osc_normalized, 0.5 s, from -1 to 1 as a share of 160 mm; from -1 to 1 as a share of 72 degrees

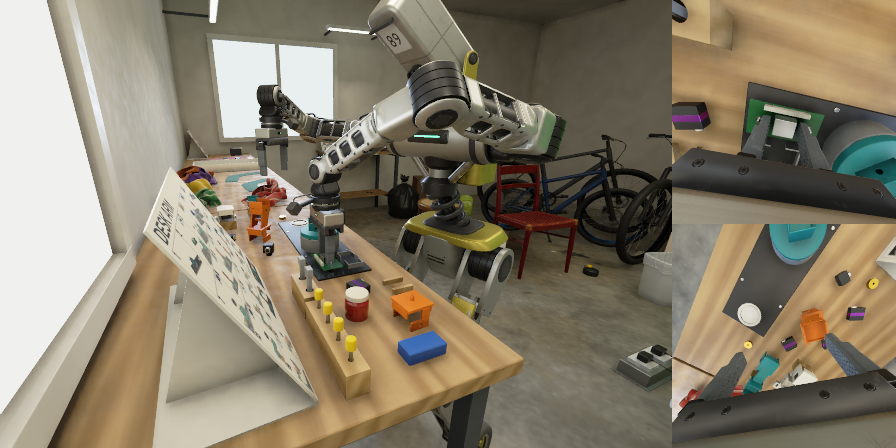R 331 -390 211, 1 0 -100, 86 50 1, 110. L 369 -85 37, 0 0 -100, -30 -95 0, 38. Base. Camera 796 471 352, -60 -73 -32, -77 64 -1

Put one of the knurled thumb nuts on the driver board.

[0.191, 0.154, 0.105, 0.000, 0.000, -0.072, -0.27, -0.018, 0.184, 0.279, 0.001, 0.000, 0.047, 0.31, 0.000, 0.000, 0.000]
